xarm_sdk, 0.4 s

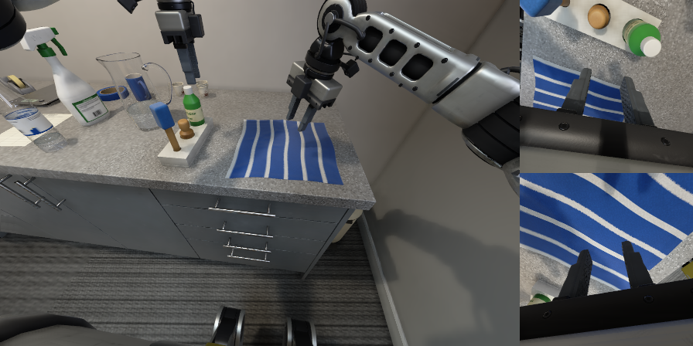R 542 -27 399, 11 20 -97, -73 -64 -22, 38. L 569 242 487, 0 0 -100, 99 17 0, 37. Base. Head 8 46. Camera 120 11 630, 69 10 -72, 14 -99 0
right.set_servo_cartesian([542.4, -27.5, 398.7, -167.5, 4.6, -47.8])
right.set_gripper_position(296)
left.set_servo_cartesian([569.0, 242.5, 487.1, -179.9, 0.1, 99.9])
left.set_gripper_position(289)
base.move(0.0, 0.0, 0.0)
head.move(7.9, 46.0)

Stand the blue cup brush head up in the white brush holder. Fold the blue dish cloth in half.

right.set_servo_cartesian([564.6, -91.8, 398.2, -176.4, 3.8, -72.5])
right.set_gripper_position(273)
left.set_servo_cartesian([568.1, 169.3, 432.1, -180.0, 0.0, 95.3])
base.move(-0.1, 0.0, 0.0)
